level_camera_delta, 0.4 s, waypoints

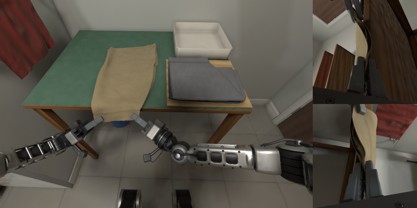R -81 451 282, -78 -3 63, -23 -91 -33, 5. L -222 478 290, 85 -34 40, -8 67 74, 5. Base. Head 0 53. Camera 1219, 0 79 61, 100 0 0

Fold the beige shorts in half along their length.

R499493493488500503495 L499490496485502501499 B500500500 E501499
